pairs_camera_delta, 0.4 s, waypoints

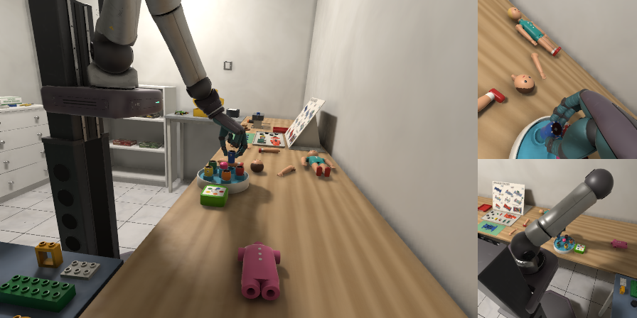R -23 -21 827, -6 96 29, 100 8 -5, 21, tips 16 27 124, 23 64 125, 6 62 125, -10 43 56, -22 42 51. Base. Camera 1116, 6 -95 -29

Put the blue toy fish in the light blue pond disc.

position x=-1 y=+2 z=+0 rotation rx=+0.0 ry=+0.0 rz=-0.1 grip=-15 thumb thumb_x=+0 thumb_y=+11 thumb_z=-3 index index_x=-1 index_y=-4 index_z=-1 middle middle_x=+1 middle_y=-6 middle_z=-2 ring ring_x=+0 ring_y=+0 ring_z=+0 little little_x=+0 little_y=+0 little_z=+0
